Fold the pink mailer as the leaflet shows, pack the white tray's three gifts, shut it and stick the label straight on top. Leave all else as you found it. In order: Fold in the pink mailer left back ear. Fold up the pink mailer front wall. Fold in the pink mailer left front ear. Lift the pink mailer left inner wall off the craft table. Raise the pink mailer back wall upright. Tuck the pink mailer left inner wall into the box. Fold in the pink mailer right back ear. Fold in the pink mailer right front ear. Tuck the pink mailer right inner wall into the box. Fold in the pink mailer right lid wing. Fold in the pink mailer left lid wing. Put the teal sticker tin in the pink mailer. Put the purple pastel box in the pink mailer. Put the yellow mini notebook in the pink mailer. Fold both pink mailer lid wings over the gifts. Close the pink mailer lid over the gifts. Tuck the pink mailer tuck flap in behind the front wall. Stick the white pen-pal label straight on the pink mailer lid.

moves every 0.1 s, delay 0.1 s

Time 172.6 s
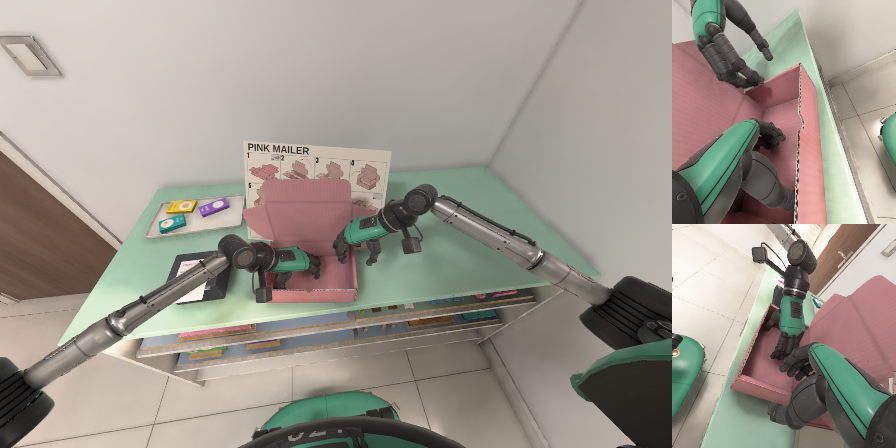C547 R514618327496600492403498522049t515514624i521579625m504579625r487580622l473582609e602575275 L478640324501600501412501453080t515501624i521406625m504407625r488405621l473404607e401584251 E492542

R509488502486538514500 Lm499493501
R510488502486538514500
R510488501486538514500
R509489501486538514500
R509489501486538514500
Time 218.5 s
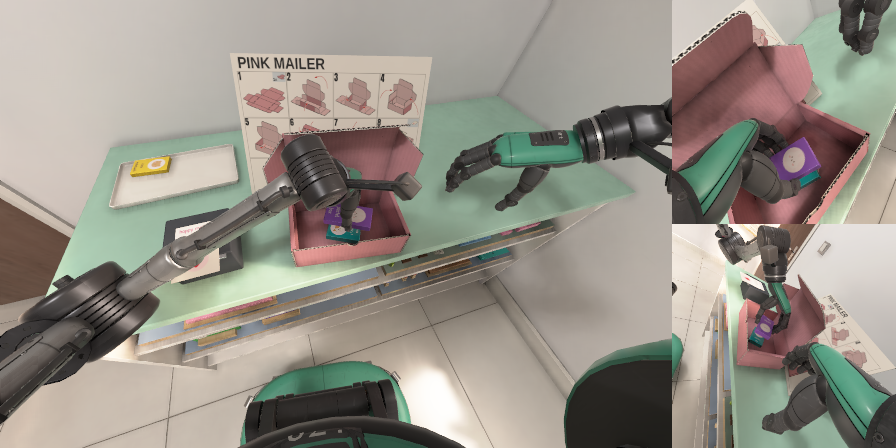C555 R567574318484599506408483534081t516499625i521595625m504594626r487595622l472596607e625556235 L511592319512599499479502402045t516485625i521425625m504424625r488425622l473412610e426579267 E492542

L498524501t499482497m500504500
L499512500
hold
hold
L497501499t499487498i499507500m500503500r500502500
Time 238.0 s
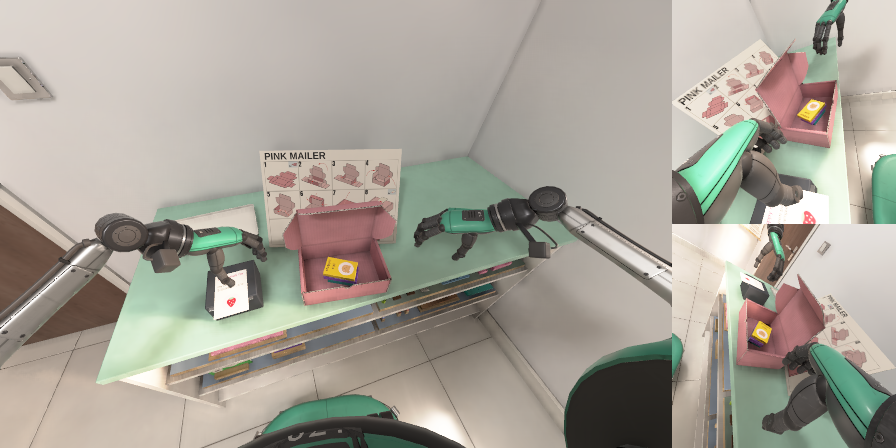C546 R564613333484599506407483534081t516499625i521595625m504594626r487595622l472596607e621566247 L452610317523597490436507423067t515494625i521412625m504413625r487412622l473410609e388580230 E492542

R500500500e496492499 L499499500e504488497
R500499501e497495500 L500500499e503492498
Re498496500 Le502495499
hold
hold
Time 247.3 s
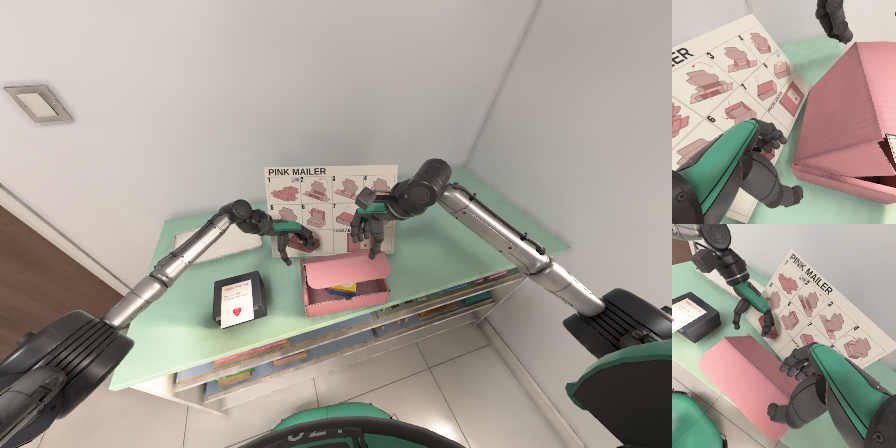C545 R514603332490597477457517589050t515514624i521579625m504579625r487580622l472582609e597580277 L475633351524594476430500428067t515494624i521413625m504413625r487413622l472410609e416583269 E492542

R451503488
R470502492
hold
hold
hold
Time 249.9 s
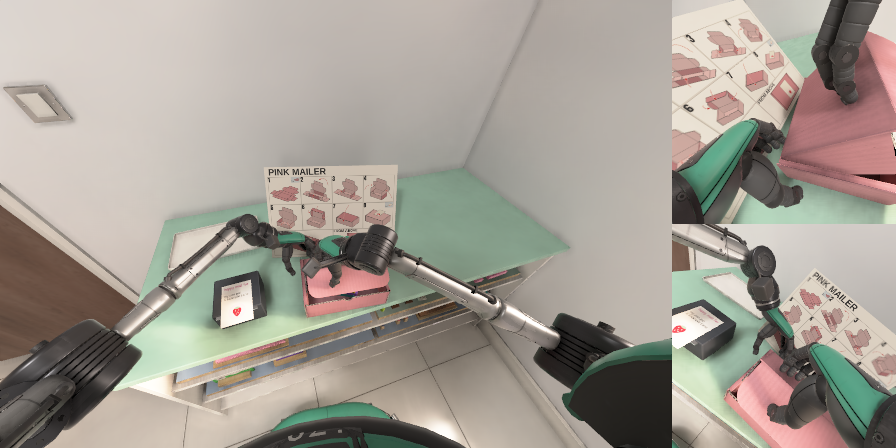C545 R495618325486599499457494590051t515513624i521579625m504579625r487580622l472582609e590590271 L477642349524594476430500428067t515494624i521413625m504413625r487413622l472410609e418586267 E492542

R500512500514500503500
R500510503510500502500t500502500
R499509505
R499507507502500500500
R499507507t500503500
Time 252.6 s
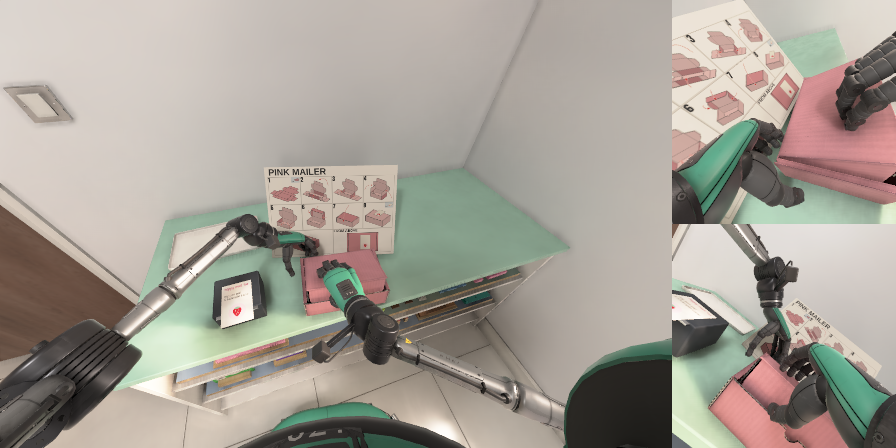C545 R495633323477586546461448576049t515515624i522579625m504579625r487580622l472582609e594596248 L477642349524594476430500428077t515499625i521406626m504409626r487424619l473416610e418586267 E492542

Lt500510498m501488499r503527456l505538454
Lm501493499r502509471l501514459
Ll500500479
Ri499499500 Lt500501500l500498493
Lr500499496l500499496
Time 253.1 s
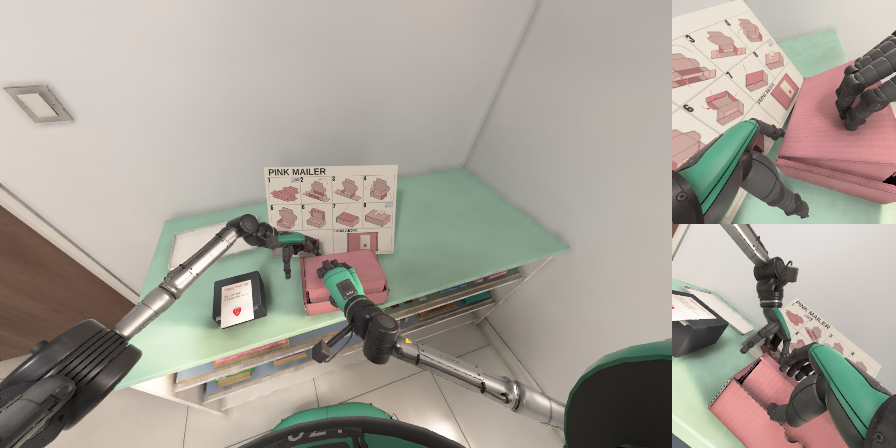C545 R495633323477586546461448576049t515515625i522579625m504579625r487580622l472582609e594596248 L477642349524594476430500428096t515512623i524398625m506394625r490461570l479462563e418586267 E492542

hold
Rt500498499i500501500m500502500r500502500l500502500 L500497501t500493502i500501500m500503500
R504501498494498498500t500497499 L498480505t500488501i500506500m500509500
R509501496488497495500i500502500 L495462507500501500500i500509499m500512500
R511500496484496494500t500498500 L488454501504500500500t500489500i500507499m500512500
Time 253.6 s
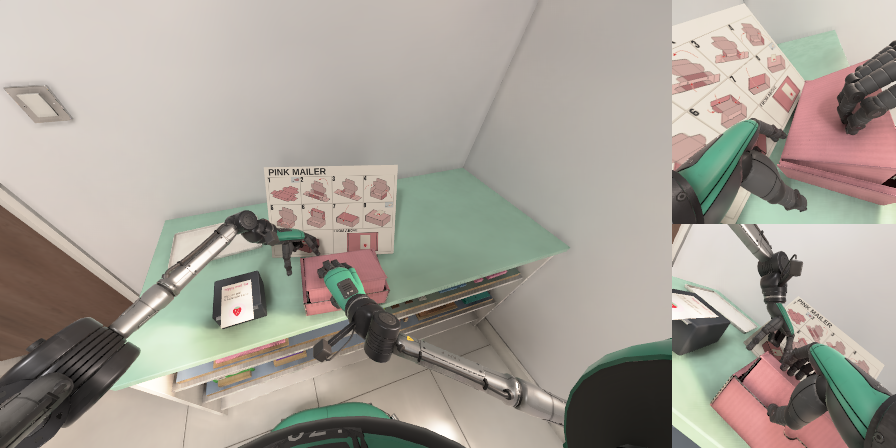C545 R496633322478588542459453578054t515513624i521582625m504581625r487581622l472584609e595596249 L477637350524594476430500428086t515503625i523404627m506400625r490460566l478461560e418585267 E492542

R511502496482497495500 L482459490508499499500t500488500i500508499m500512500
R509501497481498496500i500497500 L474468476512497499500t500487500i500511500m500512500
R507502498481499496500t500501500m500497500 L470472467515496499500t500488500i500512500m500512500
R506502500481500496500 L467475462516495499500t500489500i500512500m500512500
R505504501482500497500m500496500 L467475462517495499500t500490500i500512500m500512500e455485441
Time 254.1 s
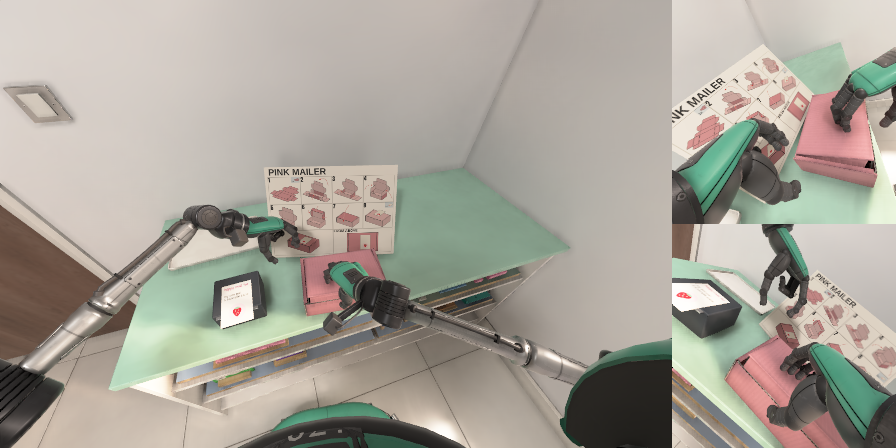C545 R501634320484598512453482586055t515512624i521581625m504584625r487582622l472584609e600589259 L466620341525597495433514427051t515485624i523420625m506420625r490460566l478461560e402583255 E492542

R505505501485500498500i500501500 L467476462517495498500t500491500i500512500m500512500
R505506501489500498500m500496500 L468476462517496498500t500491500i500505500m500505500
R506507501490500498500 L468477461517496499500t500497500i500505500m500505500
R505506502491500498500 L471477464516496499500t500496500
R504504501494500499500m499498500 L482485477510498499500t501494498i500504499m500504499r500500499l501500499
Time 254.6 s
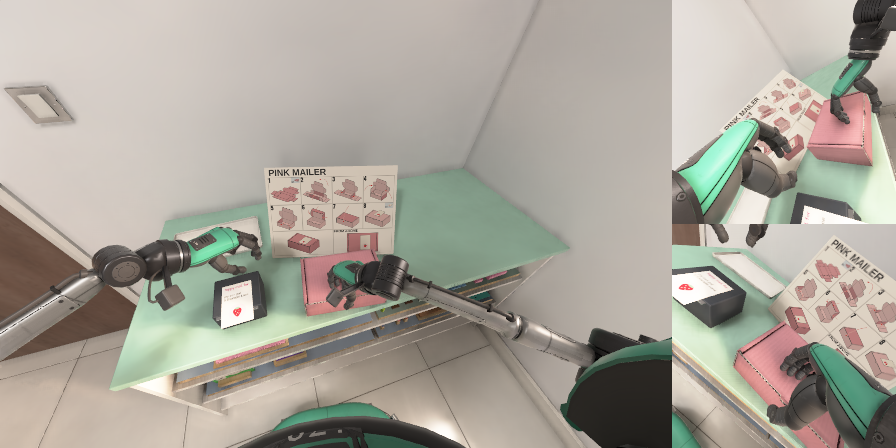C545 R504637320488599490453503588053t515512624i521581625m504580625r487582622l472584609e599587265 L449607324526593527441537429026t515474625i524433626m506433625r490460566l478461560e381570225 E492542

L494494491t500498500i500501500m500501500r499500500l501500500
Rm499500501
hold
hold
Rm499502501
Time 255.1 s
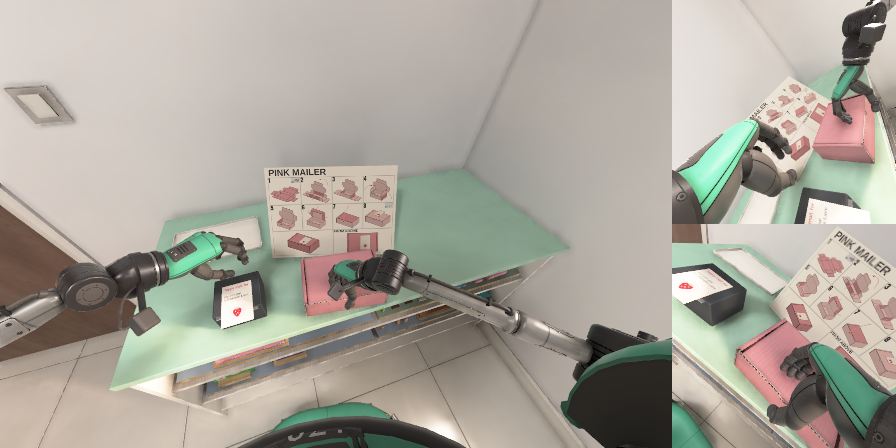C545 R504637320488599487452506588053t515513624i521581625m504579625r488582622l472584609e598586266 L446605320527591532442542430022t515472625i524435626m506434625r490460566l479461560e376557217 E492542

R501503500
Rm499503501 L502500500501500500500
L506501500502500498500
Rm499504501 L512502498504501495500e501503499
L517503497506501492500e501504499
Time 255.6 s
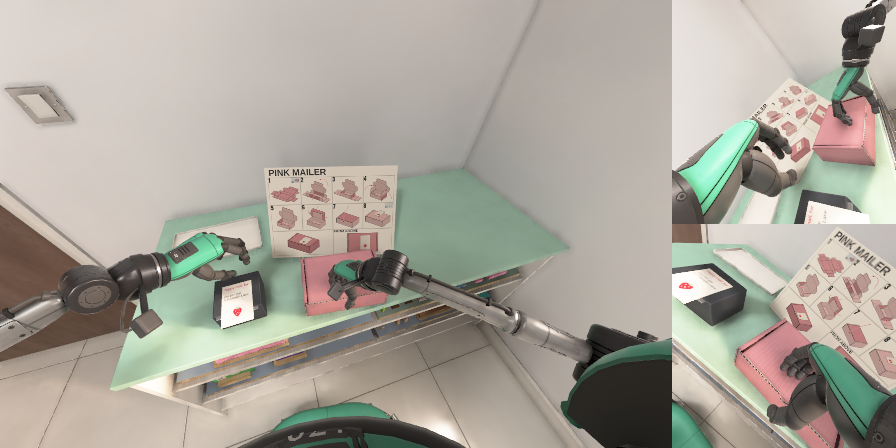C545 R504637320488599487452506588053t515513624i521581625m504579625r488582622l472584609e598586267 L448605320529590534443544431022t515472625i524435626m506434625r490460566l479461560e376558217 E492542

L522502495509500490500e502506498
Rm499505501 L524502494510498488500e503509496
L524501493512495486500e504511495
Re500497502 L522501492512492485500e505512494
Rm499506502 L518502490512488486500e506513493
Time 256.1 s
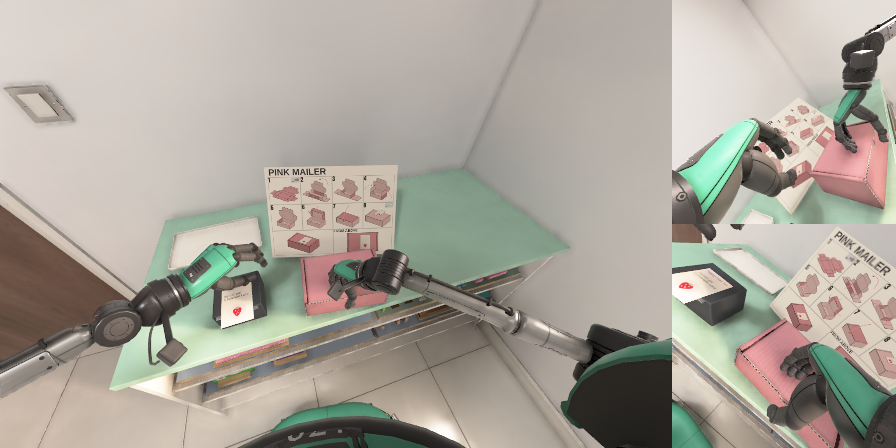C545 R504637320488599487452506588053t515513624i521581625m504580625r488582622l472584609e598586267 L459605318543575550456566439022t515472625i524435626m506434625r490460566l479461560e377561216 E492542

L512502488511485487500e507513493
L504505487509481489500e507513492
Rm500507502 L497508485507478491500e507513491
L490512482504475493500e508513491
L485516479501474496500e508512490
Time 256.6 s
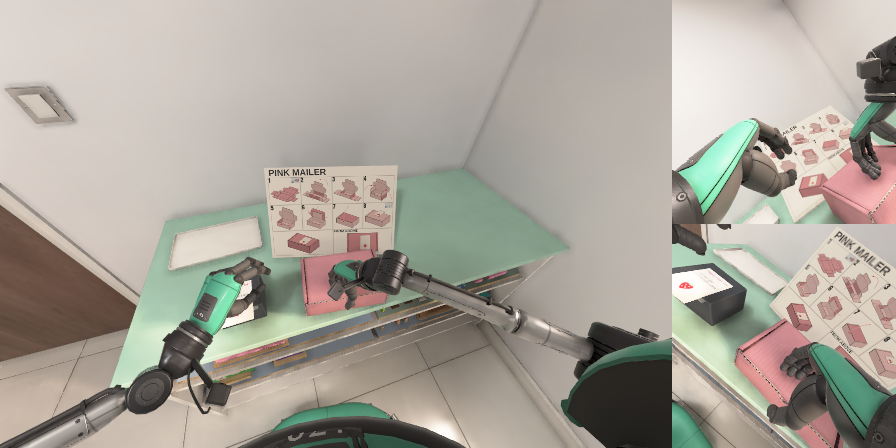C545 R504637320489599487452506588053t515513624i521581625m504580625r487582622l472584609e599586267 L461607312537557573489581442022t515472625i524435626m506434625r490460566l479461560e380567212 E492542

Rm499507502 L483518476498474498500e508511491
L482519474496475501500e507510491
Rm499508502 L482520472494477502500e507509492
L483518473493480503500e506508492
L486515476493484504500e505506494
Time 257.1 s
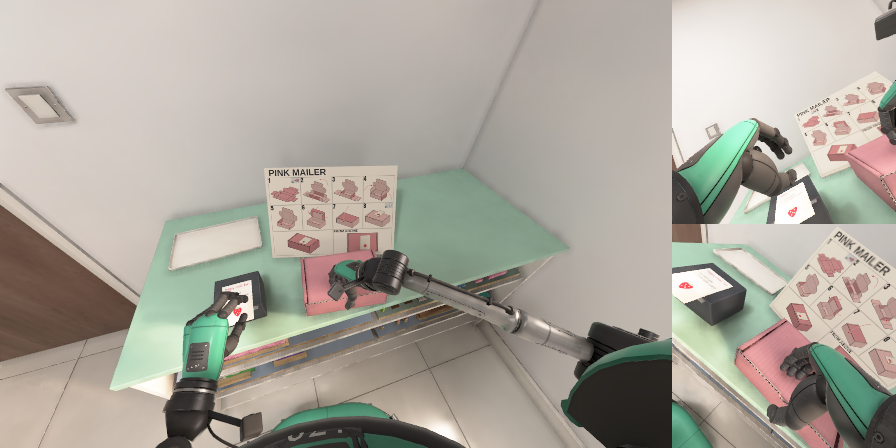C544 R504637320489599487453506588053t515513624i521581625m504580625r487582622l472584609e599586267 L451616299505561579515578439022t515472625i524435626m506434625r490460566l479461560e384572208 E492542

L490512481493488503500e504505495
Rm499509501 L493507488495492502500e503503497
L497504494e502502499
L499501499
Rm499509502
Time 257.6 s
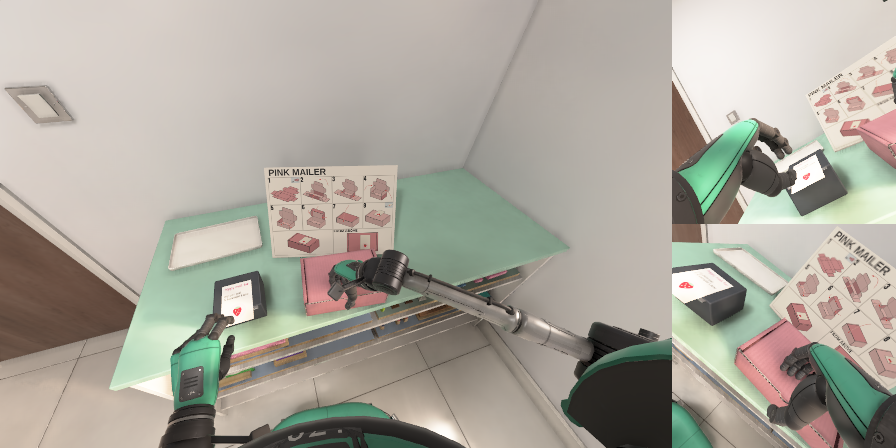C545 R504637320489599487453506588054t515513624i521581625m504581625r487582622l472584609e599586267 L447621291490568573522573435022t515472625i524435626m506434625r490460566l479461560e385574206 E492542

hold
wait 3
L500501502
hold
hold
hold
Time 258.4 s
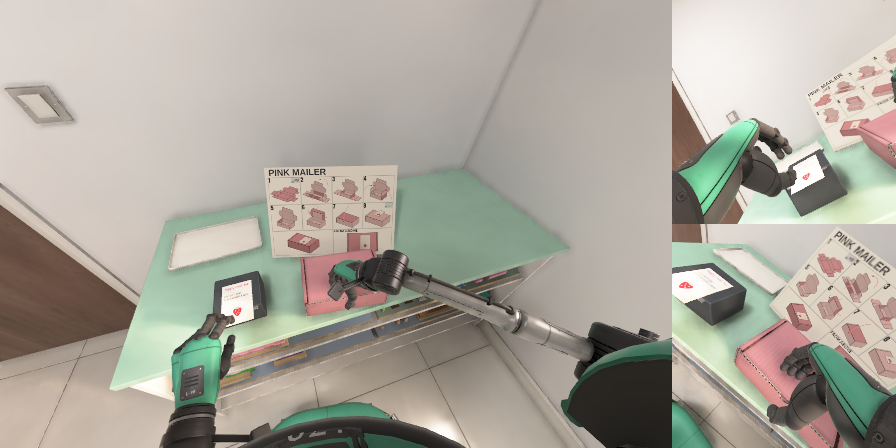C545 R504637320489599487453506588054t515513624i521581625m504581625r487582622l472584609e599586267 L447621291490567573522573435022t515472625i524435626m506434625r490460566l479461560e385574206 E492542

L497520506503500502500
L495539511506499503500
Rm499509502 L493545516509500503500
L493535518510500503500
L492525519509500503500
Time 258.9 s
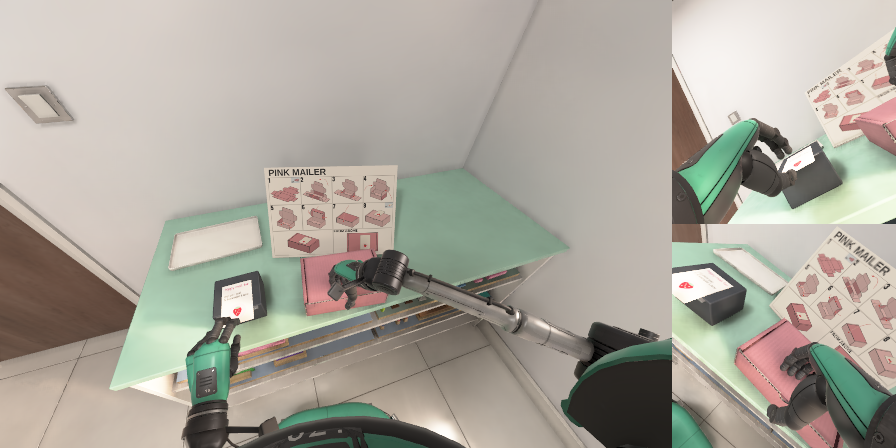C545 R504637320489599487453506588054t515513624i521581625m504581625r487582622l472584609e599586267 L445634296488560579519580443022t515472625i524435626m506434625r490460566l479461560e390581206 E492542

L493516519507500503500
L494508518
L495504517
L496502511
hold
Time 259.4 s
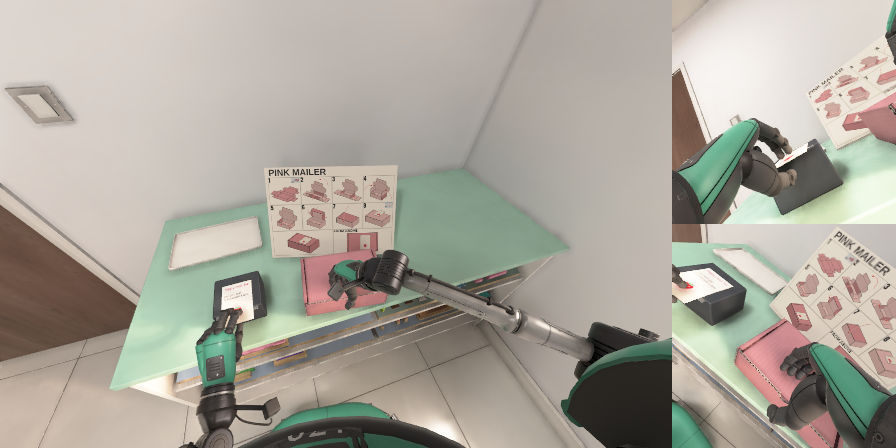C545 R504637320489599487453506588054t515513624i521581625m504581625r487582622l472584609e599586267 L442640305486552584517585450022t515472625i524435626m506434625r490460566l479461560e395588210 E492542

Rm500509502
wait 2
R501495501 L500499501t500495500i500505500m500505500
R502487503499498499500m499509502
R507483508499493499500m500504501 Lt500495500i500506500m500505500
R514484512500486498500m500494499 L500499500t500495500i500506500m500505500
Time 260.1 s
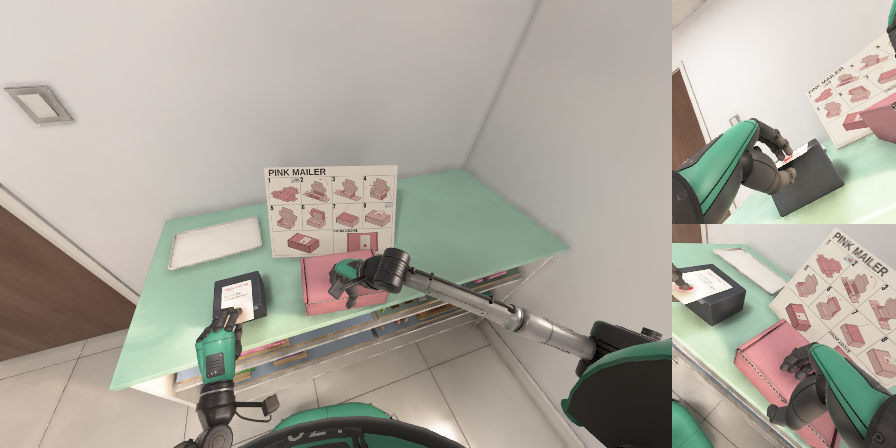C545 R505635320489599487452506588058t515513624i521581625m504589627r487582622l472584609e599585268 L441640305486553584517585449015t515468625i524438626m506438625r490460566l479461560e395588210 E492542

R523487517500479498500m500492498 Lt500495500i500506500m500505500
R529489521500474497500 L501498499t500495500i500506500m500506500
R532490524500471497500 Lt500495500i500502500m500501500
R532491525501470497500 L500499500t500494500i500501499m500500499
R532491525501469497500 L500499500t500496498i499505498m500504498
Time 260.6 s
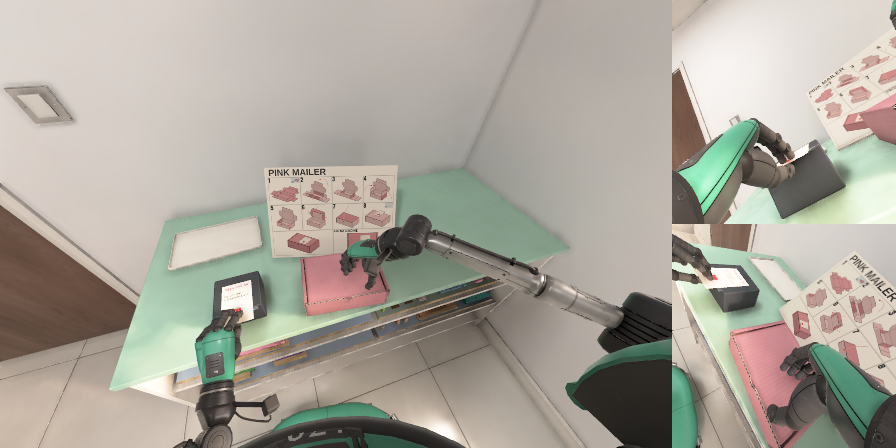C545 R517629329499599485424510565054t515513624i521581625m504582625r487582622l472584609e605574273 L441639305486553584517585449004t515462625i524444626m507443626r490460566l479461560e395587210 E492542

R532491524500469497500 L500497500t501492497i498509498m499508497r500500498l500500498
R532491524500469497500 L501491497t501489495i498511496m499510496r500500497
R532491524501469497500 L503483493t501488495l501500497
R532491523501469496500 L503473492t501487495i498509496r500500497
R530492521501471496500 L501465495i498507498r500500497l501499498e486484499
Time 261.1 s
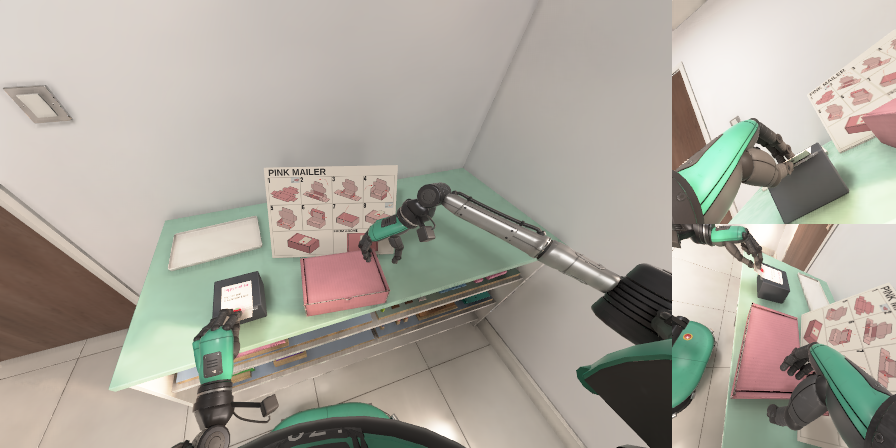C545 R533625341512599489403514518054t515513624i521581625m504582625r487582622l472584609e603569280 L442636304486553584517584449000t515459624i524448625m506447625r490460564l479460558e394586209 E492542

R519495514500481497500 L500458500i498506498m500506498l500500498e484482502
R508498506 L500457502501500500500r500500497l500500498e485482502
R501500501 L500471502
L500488500r500499497l500499498
hold
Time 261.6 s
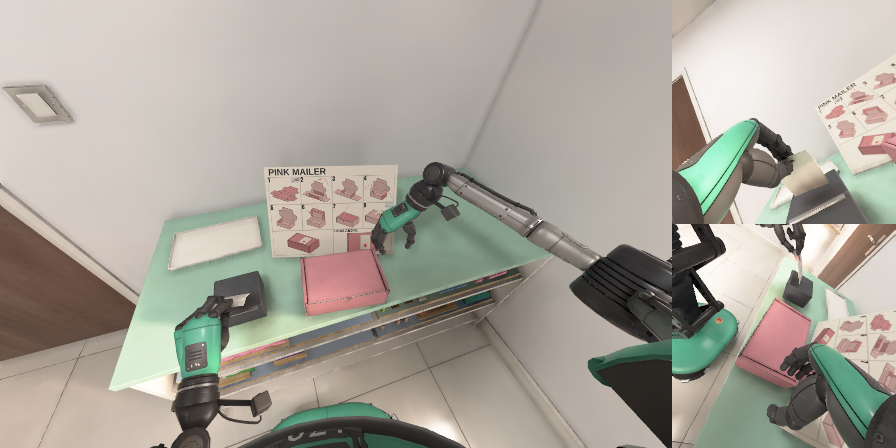C545 R542622347518598493402517491054t515513624i521581625m504582625r487582622l472584609e599567285 L442617303486553584517585449000t515459624i523449625m507447625r490460560l479460554e387578209 E492542

Lr500499498l500499498
hold
L509499507
L525498518501502499500r500499499l500499499
L539497528501503498500
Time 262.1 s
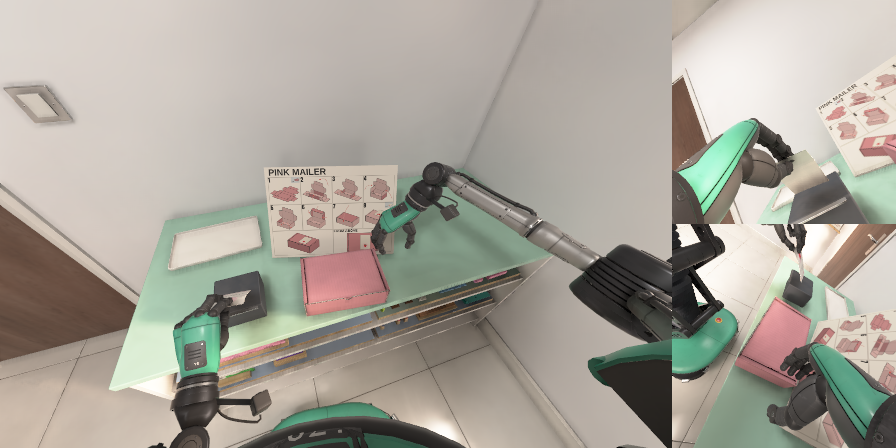C545 R542622347518598493402518491054t515513624i521581625m504582625r487582622l472584609e599567285 L443617304486552584517585450000t515459624i523449625m507447625r490459557l478459552e388579209 E492542

L543497531501503498500
L544496531501503498500r500499499
L543496531501504498500e532527524
L543497530501504498500e532523526
L543498528501504498500e533521525
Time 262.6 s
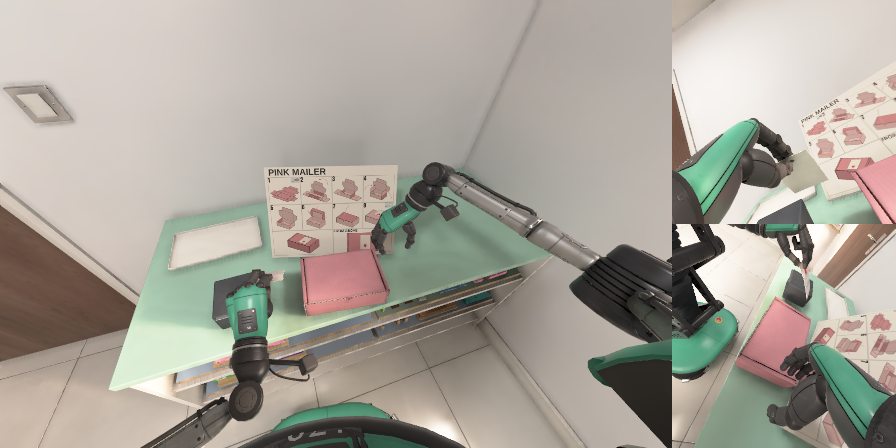C545 R542622347518598493402518491054t515513624i521581625m504582625r487582622l472584609e599567285 L464615319492551586517585451000t515459624i523449625m507447625r490458556l478458551e403595217 E492542

L544499523500503498500e535519522
L545500516e536516519
L544500511500501499500e536513516
L544502506e536511514
L543502505
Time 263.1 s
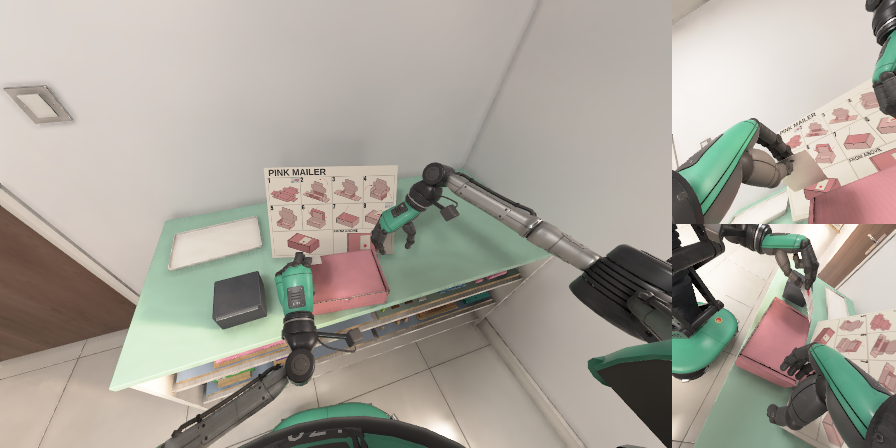C545 R542623348518598493402518491054t515513624i521581625m504582625r487582622l472584609e599567285 L486615329496550586517585451000t515459624i523449625m507447625r490458556l478458551e420604228 E492542

L544503504
L543503505
L544503505
L534502503
L518501501
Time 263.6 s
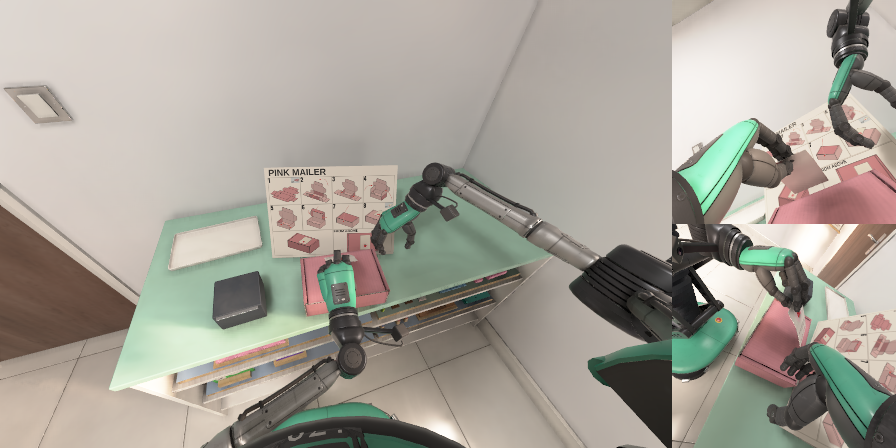C545 R542623347518598493402518491054t515513624i521581625m504582625r487582622l472584609e599567285 L508616332496550587517586451000t515459624i523449625m507447625r490458556l478458551e440607234 E492542

L504500500
hold
hold
hold
hold
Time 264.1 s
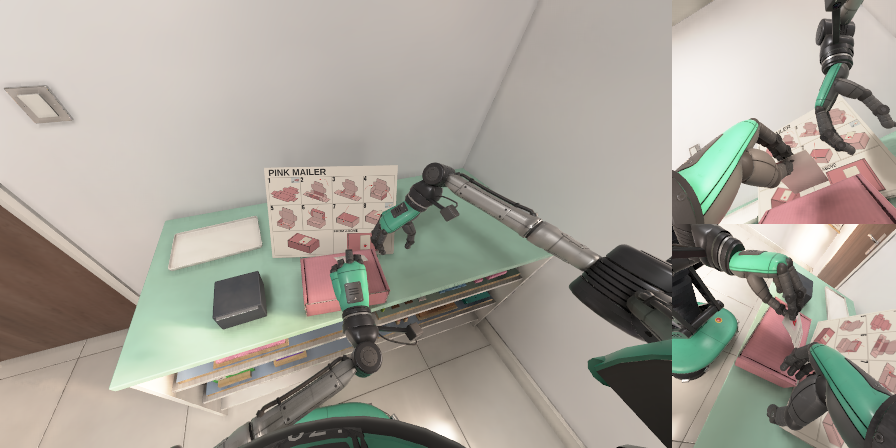C545 R542623348518598493402518491054t515513624i521581625m504582625r487582622l472584609e599567285 L512616332497550586517586451000t515459624i523449625m507447625r490458556l478458551e444607235 E492542

L500500499
hold
hold
hold
R497501499 L500505502499500500500
R495501499 L501509503498500500500e501499504
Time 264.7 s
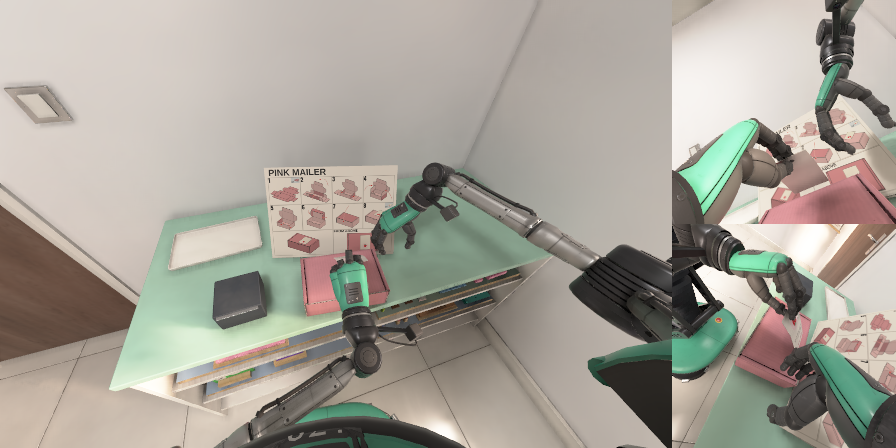C545 R542623348518598493402518491054t515513624i521581625m504582625r487582622l472584609e599567285 L512616332497550586517586451000t515459624i523449625m507447625r490458556l478458551e444607235 E492542

R493502499 L501511504497500500500
R494502499 L501511502497500500500
R493502499 L501510498
R493501499 L501509493498500499500
R493501499 L501509492497500499500
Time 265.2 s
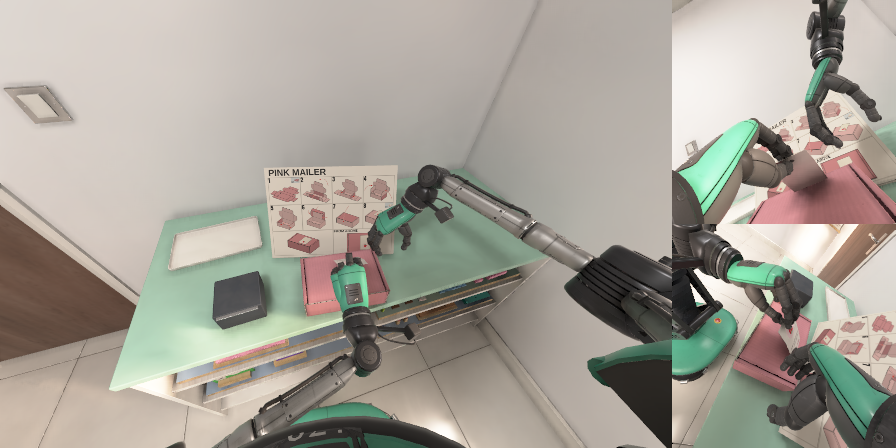C545 R539624347518598493402518491054t515513624i521581625m504582625r487582622l472584609e598568286 L513622333497553584517584448000t515459624i523449625m507447625r490458556l478458551e445607236 E492542

R493502498 L501510493496500499500
R490504498 L501511494495500499500
R487505497 L501511495494500499500
R482507497 L501511496494500499500
R478509496 L501510497494500499500
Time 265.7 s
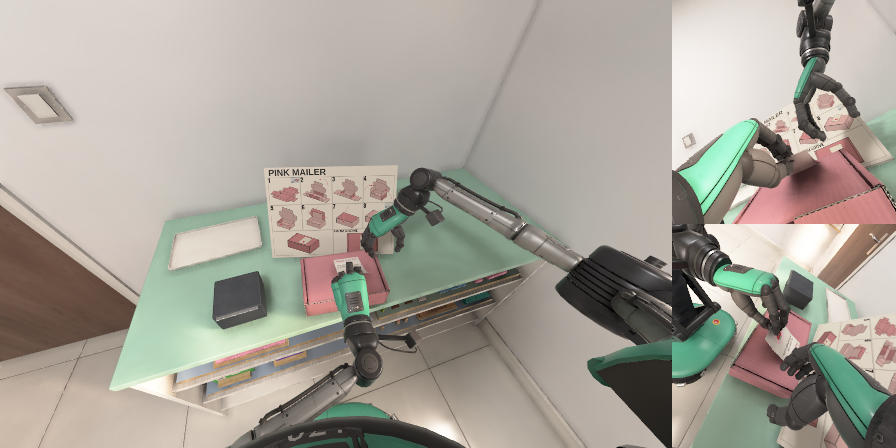C545 R534625346518598493402518491054t515513624i521581625m504582625r487582622l472584609e596570287 L513627330498559580518579442000t515459624i523449625m507447625r490458556l478458551e445608233 E492542

R476511496 L500511498494500499500
R476511496 L499509499494500499500
R476510496 L499510500494500499500
R478509496 L500508500495500499500
R485506497 L500506500
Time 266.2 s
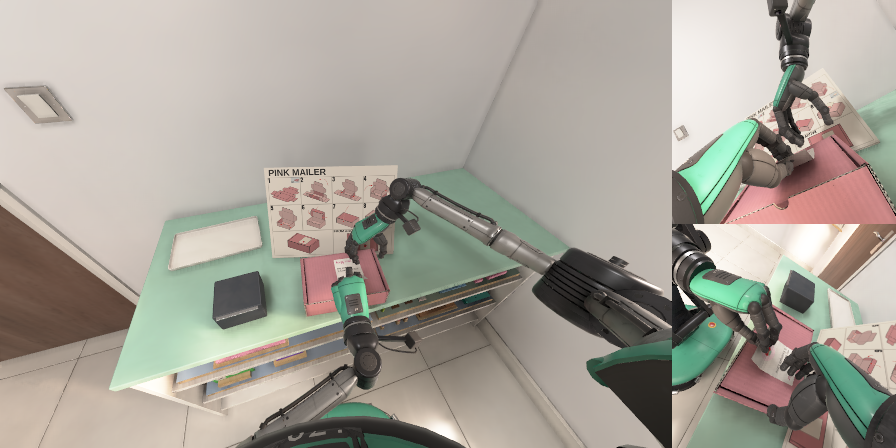C545 R523630344518598493402518491054t515513624i521581625m504582625r487582622l472584609e590573289 L514633329499567574520573434000t515459624i523449625m507447625r490458556l478458551e446608231 E492542

L500502500
hold
hold
hold
R499506500
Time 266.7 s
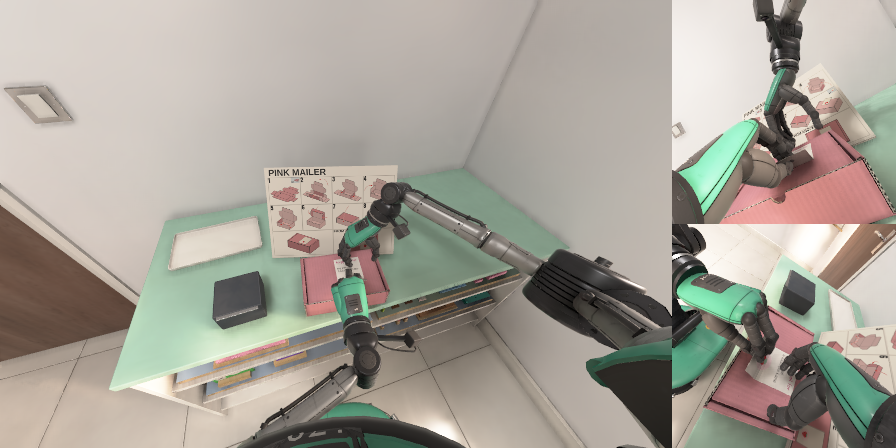C545 R519632344518598493402518491054t515513624i521581625m504582625r487582622l472584609e588574289 L514634329499569572520571432000t515459624i523449625m507447625r490458556l478458551e447608231 E492542

R497512500
R498514499
R499510500
R500506500
Lt500487495i499505498
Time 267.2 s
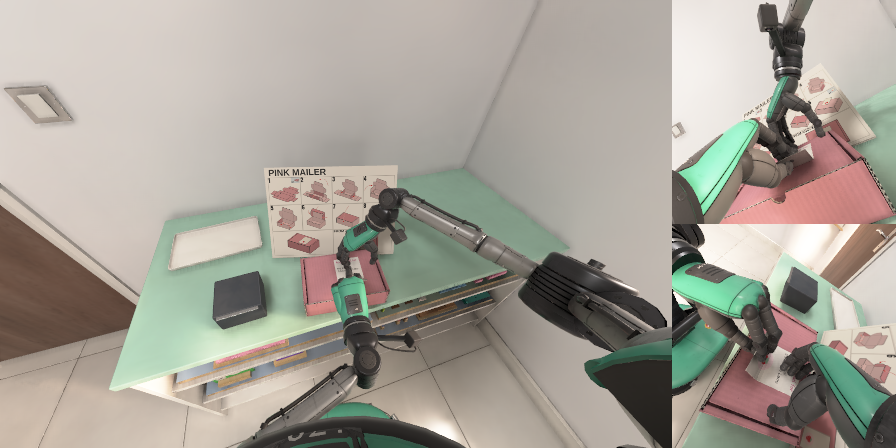C545 R518636344518598493402517491054t515513624i521581625m504581624r487582622l472584609e586576289 L514634329499569572520571432000t515459624i523449625m507447625r490458556l478458551e447608231 E492542

Rm500501501
hold
R502504500500500499500
Rm500502502 Lt500493498i499503499m499503499
Rm500503502 L500499500t500499500i499500500m500501500
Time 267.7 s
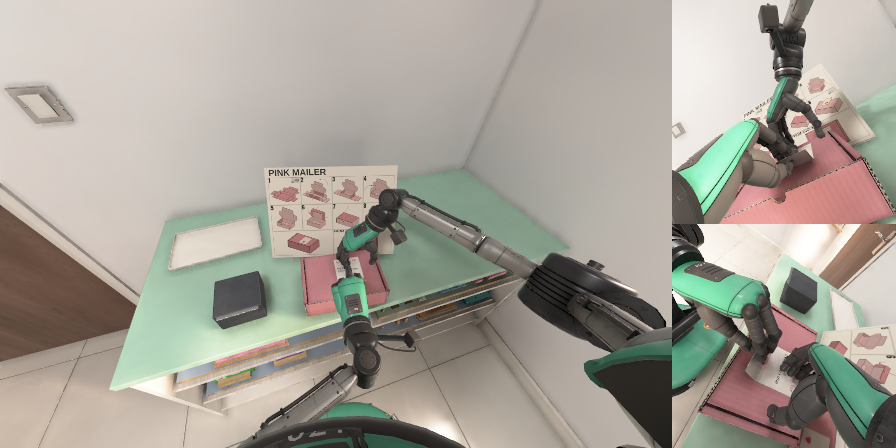C545 R518636344517598494402516491053t515513624i521581625m504580624r487582622l472584609e586576289 L514634329499569572520571432000t515459624i524448625m507447625r490458556l478458551e447608231 E492542

Lt500501500i500499500m500499500
L500499501t500502500i500498500m500498500
Lt500502500i500497500m500497500
Rm499504502 Lt500503500i500497500m500497500
Lt500509500i500491500m500491500r500500503l501502502
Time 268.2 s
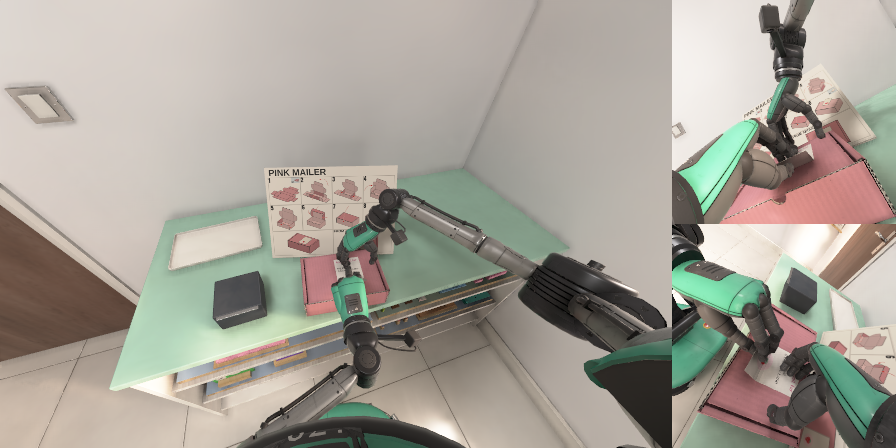C545 R518636344517598494402516491053t515513624i521581625m504580625r487582622l472584609e586576289 L514634329499569572520571432002t514462624i523446625m507445626r490458556l478458551e447608231 E492542

Lt501514500i500489500m500490500r500501504l500501503
Rm499505502 Lt501514499m500492500r500502507l501502505
Lt501510499i500495500
Lt501508499r500500504l500500502
Rm499506502 Lt501507500r500500502l500500502
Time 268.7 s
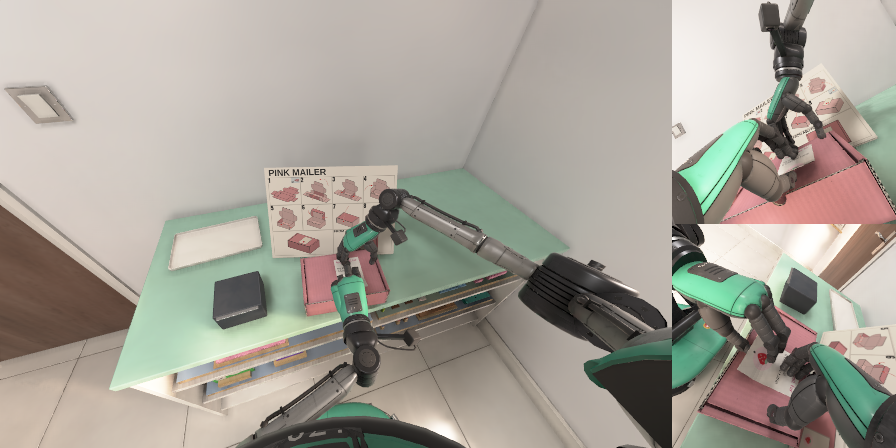C545 R518636344517598494402516490053t515513624i521581625m504580625r487582622l472584609e587576289 L513634329499569572520571433025t515474623i523434625m507434625r490460563l479460556e447608231 E492542

Lt501506501r500500502
Ll500500502
Rm499507502 L501499498t501504502r500500501
Ll500500501
Lt501503502
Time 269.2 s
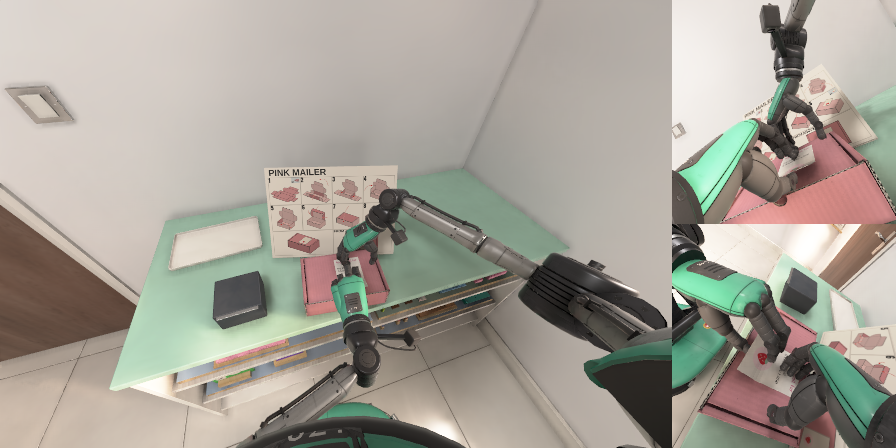C545 R518636344517598494402516490053t515513624i521581625m504580625r487582622l472584609e587576289 L513633329499569573520571433028t515477624i523434625m507434625r490459565l478460559e447608231 E492542

L501500500t501502501l501501501
R501504500m499507502 L501500498t501501501e498500501
L501500493e497501498
L501499487t500500501e496501494
Rm499508502 L501498483t499500500
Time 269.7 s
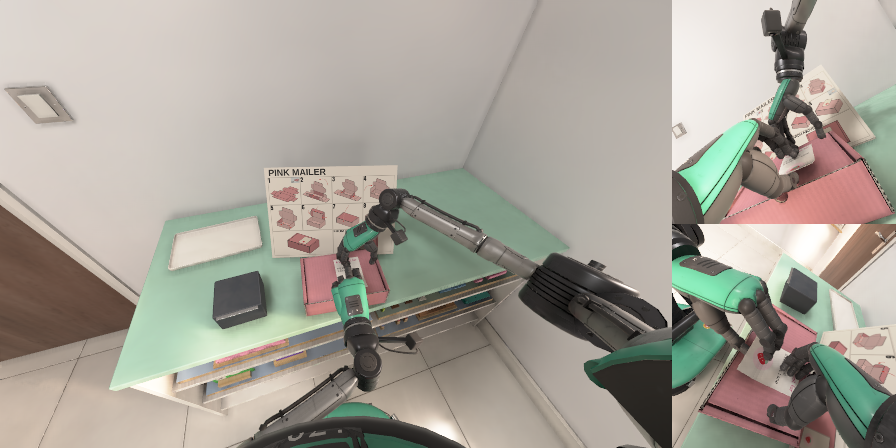C545 R518636344517598494402516491053t515513624i521581625m504581625r487582622l472584609e586576289 L514633327499569572520571432028t516476625i523434625m507434625r490460566l479461560e446608231 E492542

L500496479t499498499
L498495475
L498495478t499498499
Rm500508502 Lt500498500
hold
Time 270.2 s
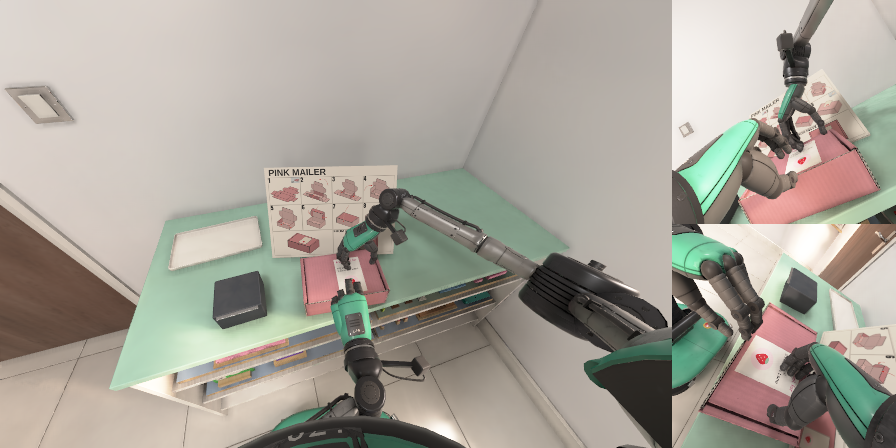C545 R518636344517598494402516491054t515513624i521581625m504581625r487582622l472584609e586576289 L513631316499569572520571432025t515474624i523434625m507434625r490460566l479461560e443609224 E492542

Lt500499500
L500500501
R501502499 L497498500
R501491499e504494503 L481493498
R501480497 L464487497
